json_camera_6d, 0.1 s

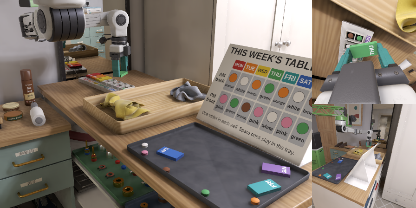R -156 -140 1418, 0 94 33, -32 32 -89, 69. Base. Camera 464, 0 -94 -34
{"arm": {"position": [-0.156, -0.140, 1.418], "rotation": [0.946, 0.105, -0.306, -0.323, 0.317, -0.892], "gripper": 0.069}, "base": [0.000, 0.000, 0.000]}

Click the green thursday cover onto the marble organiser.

{"arm": {"position": [-0.186, -0.159, 1.470], "rotation": [0.851, 0.177, -0.494, -0.525, 0.292, -0.800], "gripper": 0.059}, "base": [0.000, 0.000, 0.000]}
